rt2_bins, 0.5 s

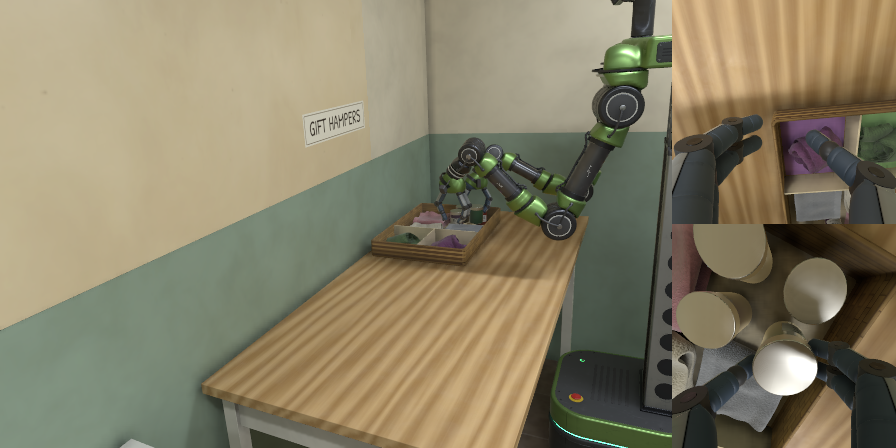R 579 -146 868, 0 0 -100, -88 -48 0, 45, tips 0 -32 145, 12 31 146, -12 30 146. L 546 297 967, 0 1 -100, 98 -21 0, 43, tips 0 31 145, 12 -29 147, -12 -29 147. Base. Camera 50 1968 1500, 47 -83 -29, -88 -47 -8

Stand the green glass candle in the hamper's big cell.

0 128 128 115 128 128 128 194 128 128 128 128 128 128 128 128 128 128 128 128 128 128 128 169 128 128 128 128 128 128 128 128 128 128 128 128
